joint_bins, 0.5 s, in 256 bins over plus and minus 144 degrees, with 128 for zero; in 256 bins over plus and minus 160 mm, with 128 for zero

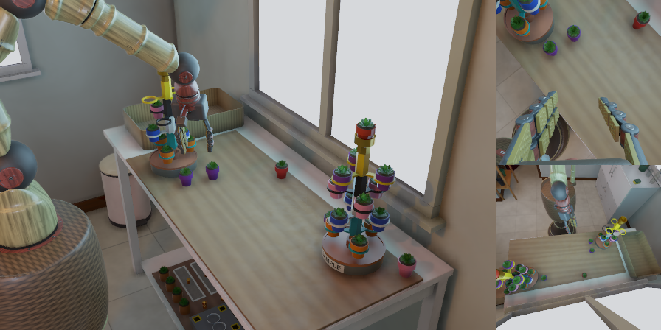R joints 25 -9 39 99 21 43 -69, 518 -157 265, 25 15 -96, 49 -87 -1, 65. Torso joints 237. Base. Camera -471 -1129 992, 68 54 -50, 61 -79 -2

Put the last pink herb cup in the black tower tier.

129 128 128 128 128 129 128 125 128 128 128 128
